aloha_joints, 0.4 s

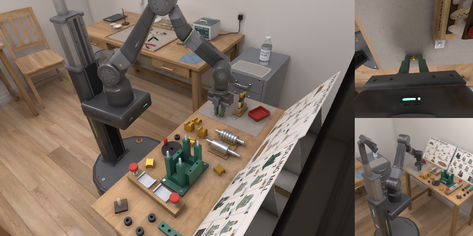R joints -18 49 81 0 50 -63, 587 103 15, -1 0 -100, 99 -16 -1, 22. Torso joints 413. Base. Camera 900 -751 753, -42 64 -64, 87 49 -7
[-0.315, 0.856, 1.422, -0.002, 0.870, -1.096, 0.20, 0.413, 0.000, 0.000, 0.000]

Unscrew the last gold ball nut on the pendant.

[-0.315, 0.835, 1.418, -0.002, 0.896, -1.096, 0.20, 0.413, 0.000, 0.000, 0.000]
